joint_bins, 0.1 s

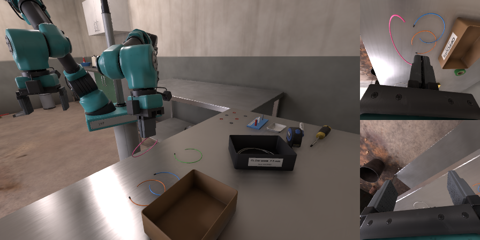R joints -2 21 111 -26 52 31, 551 -328 203, 0 0 -100, 20 98 0, 94. L joints -27 68 47 -21 64 -39, 810 -79 152, 19 -7 -98, 94 30 16, 2. Camera 1243 -209 363, -82 44 -37, 49 87 -4

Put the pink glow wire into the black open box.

128 128 128 128 128 128 255 127 126 133 128 127 104 0
